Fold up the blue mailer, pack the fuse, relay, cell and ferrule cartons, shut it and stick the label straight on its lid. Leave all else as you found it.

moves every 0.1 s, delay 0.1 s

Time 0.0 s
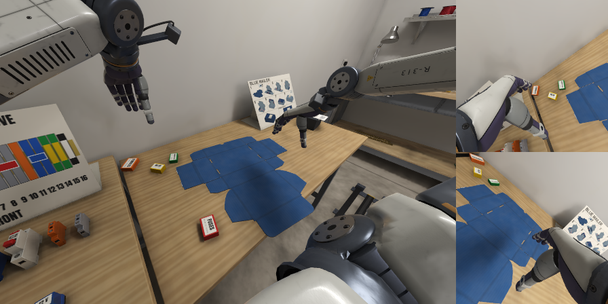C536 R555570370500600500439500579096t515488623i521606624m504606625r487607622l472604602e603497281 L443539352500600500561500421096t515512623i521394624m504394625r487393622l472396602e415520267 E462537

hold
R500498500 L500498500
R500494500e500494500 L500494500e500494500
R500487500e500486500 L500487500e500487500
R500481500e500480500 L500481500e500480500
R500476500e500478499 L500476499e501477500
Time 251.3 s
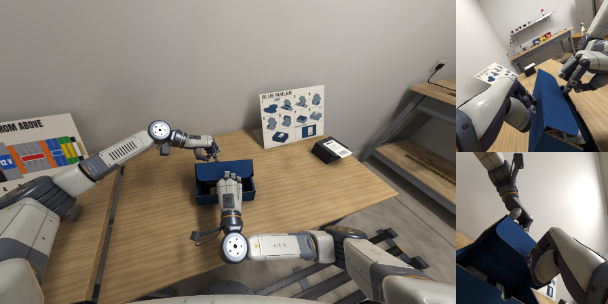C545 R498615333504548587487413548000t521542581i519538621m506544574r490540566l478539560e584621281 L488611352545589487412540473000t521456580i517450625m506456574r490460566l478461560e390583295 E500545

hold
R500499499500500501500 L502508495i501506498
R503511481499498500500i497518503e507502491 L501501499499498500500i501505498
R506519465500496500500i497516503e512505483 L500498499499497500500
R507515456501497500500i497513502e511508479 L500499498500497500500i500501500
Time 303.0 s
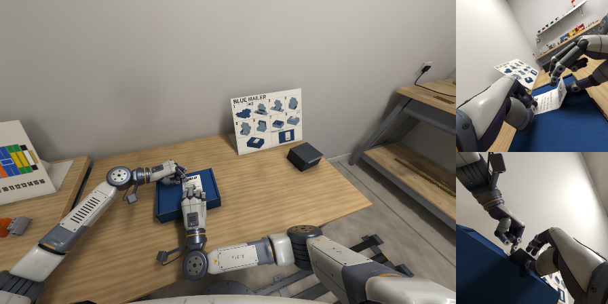C545 R467628327491539592488408538015t514533624i524562626m507562625r490540566l478539559e558625283 L457631344557581516431557456000t521456580i517452625m506456574r490460566l478461560e383610252 E500545

Rt501500500 L500504501
Rt500499500 L500495501
L500486501
Rt500499500 L501487501i499500500
L501494500
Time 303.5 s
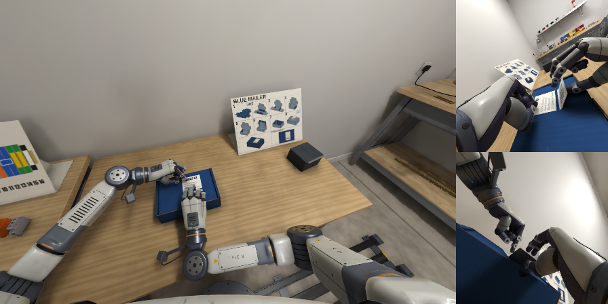C545 R467628326491539592488408538015t515532624i524562626m507562625r490540566l478539559e558625282 L456629343557581516431557456000t521456580i518452625m506456574r490460566l478461560e383610251 E500545

hold
hold
Rt500499500
L502503491
L507510476e494498481
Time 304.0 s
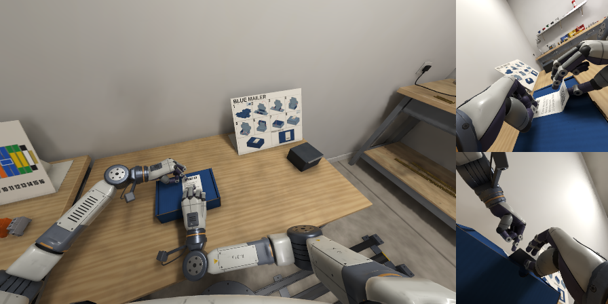C545 R467628326491539592488408538016t515531624i524562626m507562625r490540566l478539559e558625282 L456628343557581516431557456000t521456580i517452625m506456574r490460566l478461560e382609252 E500545

L508514473e494499478
L505513484
L502509496
L501506499i500501500
Rt500501499 L503503500
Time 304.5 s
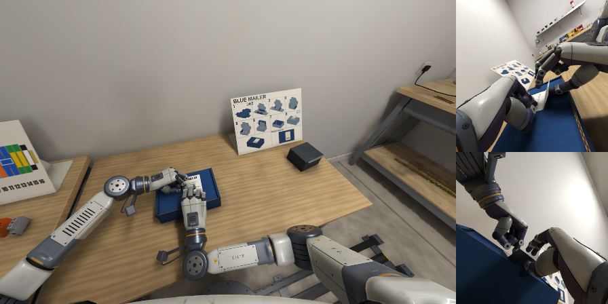C545 R467627327491539592488408538017t515530625i524562626m507562625r490540566l478539559e558625283 L459632336557580517431558456000t521456580i517451625m506456574r490460566l478461560e381609245 E500545

L507498502i500502499
Rt501502499 L514496505
Rt501502500 L523498509i500501500
L523502508
L514506504
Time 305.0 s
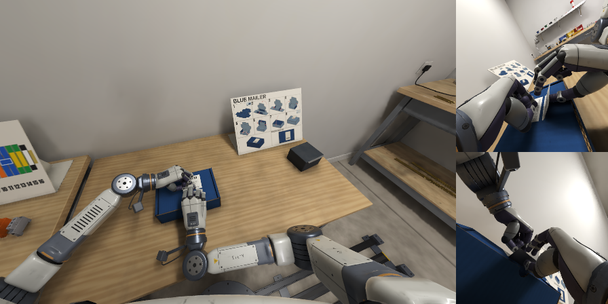C545 R467627326491539592488408538016t515531624i524562626m507562625r490540566l478539559e558625282 L465631338557581516431557456000t521456580i517453624m506456574r490460566l478461560e383610249 E500545

L504507500
Rt500502500 Li500498501
hold
hold
hold
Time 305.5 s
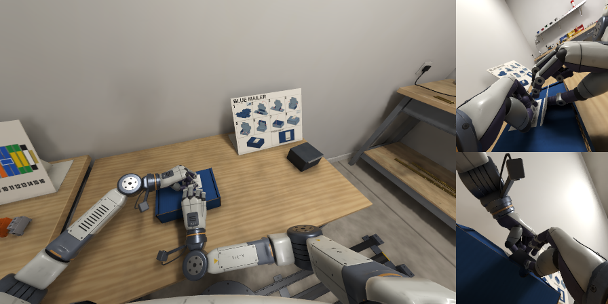C545 R467627327491539592488408538016t515531624i524562626m507562625r490540566l478539559e558625283 L467632338557580517431558456000t521456580i518453624m506456574r490460566l478461560e385612250 E500545

R502500495 L501506500
R504500489
R506499481 Li499498500
R507497475t499505499
R505498480t499506498
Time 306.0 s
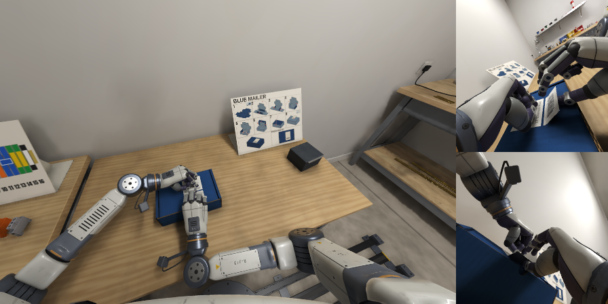C545 R469627322491539592488408538018t515529625i524562626m507562625r490540566l478539559e559626281 L468632338557580516431558456000t521456580i517453624m506456574r490460566l478461560e384612250 E500545

Rt500501499 Li499497501
Rt500499500
R500500502
Li499499500
R508494504e507496506 L500504501500499501500
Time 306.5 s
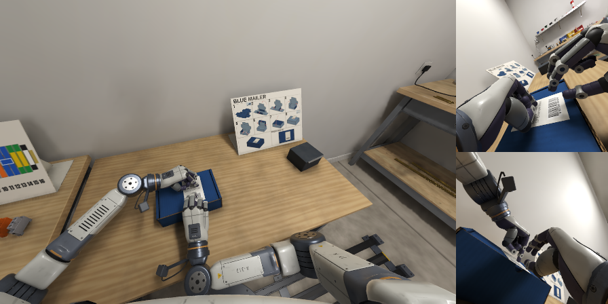C545 R470627318491539592488408538015t515532624i524562626m507562625r490540566l478539559e560627279 L468632338557580516431558456000t521456580i517451625m506456574r490460566l478461560e385612251 E500545

R521483510e521491511 L502499499499497501500
R534477515e534488513 L503496496499496501500
R541479518e542486511 L504495493500497500500
R544484519e546483509 L504494490i499498501
R544486520e546480506 L504495488i500498501
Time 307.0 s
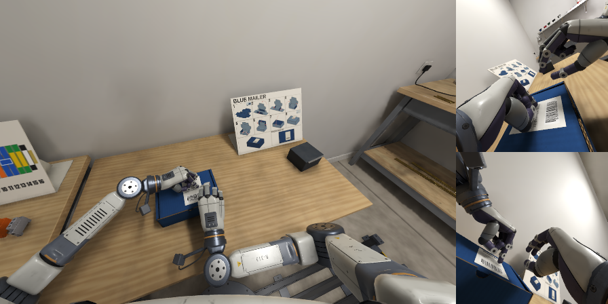C545 R484618324490539591488408538015t515532624i524562626m507562625r490540566l478539559e572623283 L469631336556581518433557453000t521456580i517453624m506456574r490460566l478461560e383610248 E500545

R544487524e546478505 L505499484i500499500
R544485530e546474505 L508505476i500501500
R541485531e542473504 L508508478
R536487528e535474501 L505510487
R525492519e524482499 L502509496
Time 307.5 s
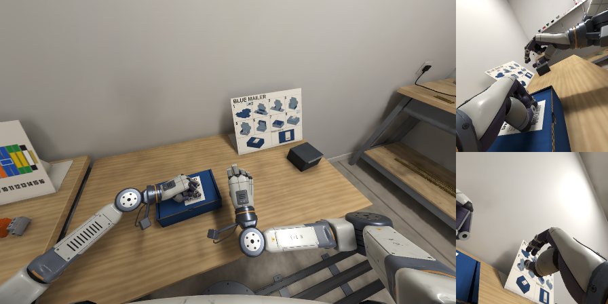C545 R506611338490539591488408538015t515532624i524562626m507562625r490540566l478539559e596610286 L472632327556581519433557453000t521456580i517452624m506456574r490460566l478461560e380609243 E500545

R511497509 L500506499
L498503499
L495497498
R500500501 L488494496
L478496492
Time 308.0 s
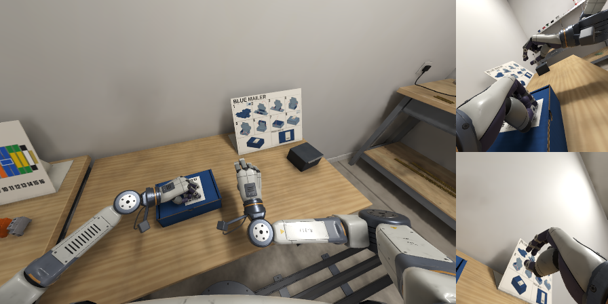C545 R511610341491539592488408538015t515532624i524562626m507562625r490540566l478539559e602606286 L471632325556581519433557453000t521456580i517451625m506456574r490460566l478461560e380608241 E500545

L477502491
L487508495
L496509499
hold
L499501501
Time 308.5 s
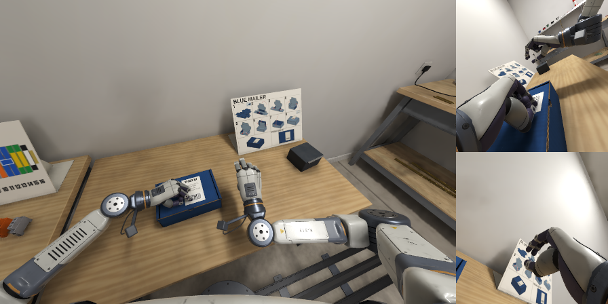C545 R511610342491539592488408538015t515532624i524562626m507562625r490540566l478539559e602606286 L464633323556580519433558453000t521456580i517451625m506456574r490460566l478461560e378606235 E500545

L498492501
L499489501i500502499
R500500500 L500491501
L500497500
Li500501500e498497502
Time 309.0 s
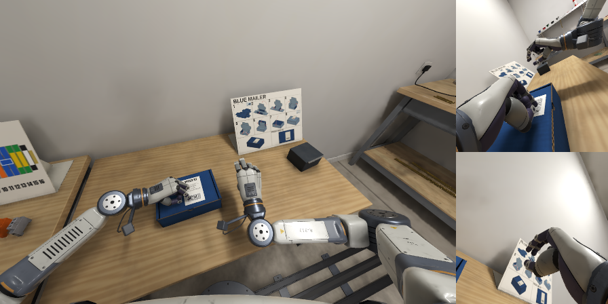C545 R511610342491539592488408538015t515532624i524562626m507562625r490540566l478539559e602606286 L463630323556581519433557453000t521456580i517453624m506456574r490460566l478461560e376604236 E500545

hold
Li500500501
L498498500
L487487498
L474476497
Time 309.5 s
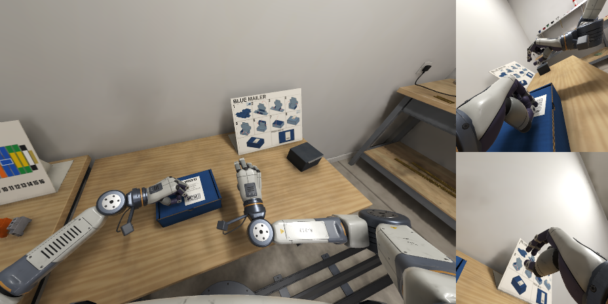C545 R511610342491539592488408538015t515532624i524562626m507562625r490540566l478539559e602606286 L462629323556581518433557453000t521456580i517453624m506456574r490460566l478461560e375603236 E500545

L465474494499498502500
L462479492498495504500
L459483490497492505500
L458486489497492506500
L458488489497492506500
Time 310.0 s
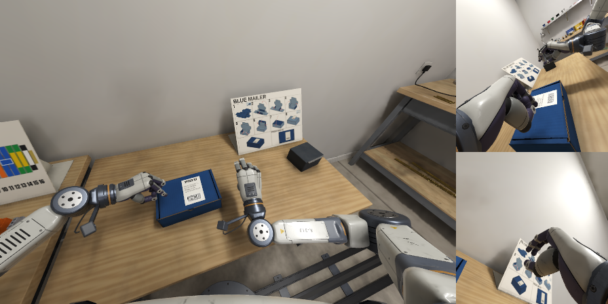C545 R511610342491539592488408538015t515532624i524562626m507562625r490540566l478539559e602606286 L443618319550584521434552446000t521456580i517453624m506456574r490460566l478461560e367587226 E500545

L457489489497491506500
L457489489497491507500
L456488489497491507500
L456488489497491507500e513509475
L459489490497492506500e512511480
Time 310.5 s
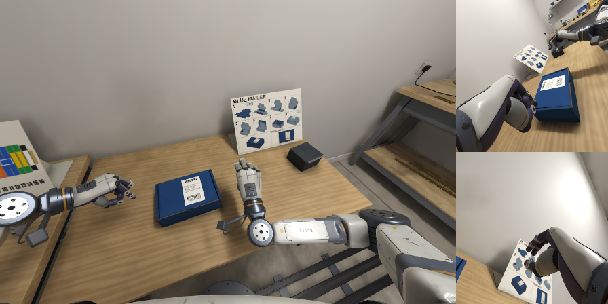C545 R511610342490539592488408538015t515532624i524562626m507562625r490540566l478539559e602606286 L420611313536590523438542433000t521456580i517453624m506456574r490460566l478461560e370583210 E500545

L474494493498495504500
hold
L499500500
hold
hold
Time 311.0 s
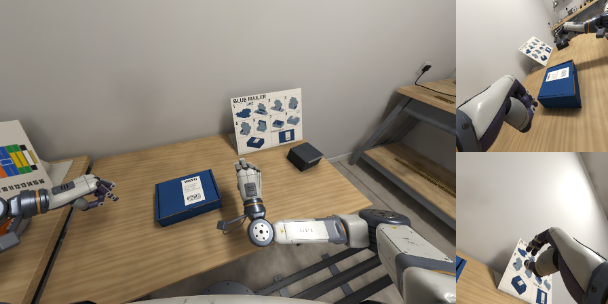C545 R511610342491539592488408538015t515532624i524562626m507562625r490540566l478539559e602606286 L411609311531592523440537429000t521456580i517453624m506456574r490460566l478461560e373586205 E500545

hold
hold
hold
hold
hold
